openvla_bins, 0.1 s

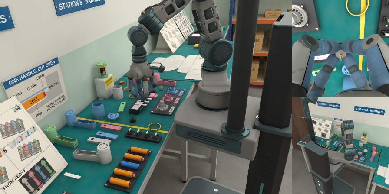R -14 -4 1051, 7 89 45, -94 21 -25, 14, tips 0 -15 155, 16 0 156, 0 18 156, -16 0 155. Base. Camera 592, -8 -89 -45

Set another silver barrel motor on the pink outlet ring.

140 123 143 128 127 127 0 128 128 128 128 128 128 128 128 128 128 128 128 128 128 128
